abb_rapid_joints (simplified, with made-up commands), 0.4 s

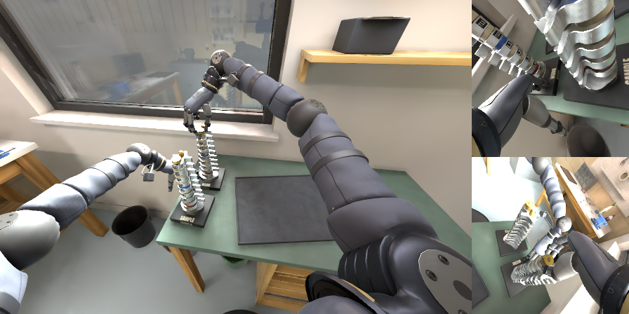R joints 99 30 -78 53 120 -92 -63, 622 -168 274, 0 0 -100, -5 100 0, 21, tips 15 28 125, 24 65 125, 6 64 125, -10 40 66, -22 39 60. L joints 82 3 -97 41 -54 60 112, 627 -61 34, 0 -2 -100, 6 100 -2, 96, tips 15 12 123, 21 -104 125, 4 -107 125, -12 -107 122, -28 -104 102. Torso joints 647. Base. Head -29 39. Camera 124 -40 550, 68 -37 -63, -48 -88 0
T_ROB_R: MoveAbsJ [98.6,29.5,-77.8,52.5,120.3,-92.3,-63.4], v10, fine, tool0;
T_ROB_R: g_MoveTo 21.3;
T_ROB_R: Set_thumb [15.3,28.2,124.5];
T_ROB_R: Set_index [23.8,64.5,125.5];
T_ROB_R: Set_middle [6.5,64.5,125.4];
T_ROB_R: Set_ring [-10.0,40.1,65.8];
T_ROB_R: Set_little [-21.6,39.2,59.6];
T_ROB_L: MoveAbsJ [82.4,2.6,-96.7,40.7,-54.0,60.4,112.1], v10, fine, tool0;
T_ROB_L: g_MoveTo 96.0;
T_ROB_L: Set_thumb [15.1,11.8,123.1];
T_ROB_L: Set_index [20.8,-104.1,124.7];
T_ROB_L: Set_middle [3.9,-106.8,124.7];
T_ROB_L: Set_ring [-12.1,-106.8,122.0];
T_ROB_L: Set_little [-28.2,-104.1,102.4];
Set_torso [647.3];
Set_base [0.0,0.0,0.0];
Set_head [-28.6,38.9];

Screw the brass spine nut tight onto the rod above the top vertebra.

T_ROB_R: MoveAbsJ [98.7,29.4,-77.9,52.1,120.2,-92.4,-63.4], v10, fine, tool0;
T_ROB_R: g_MoveTo 4.3;
T_ROB_R: Set_thumb [16.1,46.9,119.2];
T_ROB_R: Set_index [22.5,58.0,123.3];
T_ROB_R: Set_middle [6.2,56.5,122.2];
T_ROB_R: Set_ring [-10.0,40.1,60.7];
T_ROB_R: Set_little [-20.5,39.2,56.2];
T_ROB_L: MoveAbsJ [82.3,1.6,-97.4,39.2,-54.4,61.0,112.2], v20, fine, tool0;
T_ROB_L: Set_thumb [14.8,11.7,123.7];
T_ROB_L: Set_index [20.8,-106.1,124.6];
T_ROB_L: Set_middle [3.2,-107.1,125.6];
T_ROB_L: Set_little [-28.3,-104.7,102.0];
Set_head [-28.5,38.9];
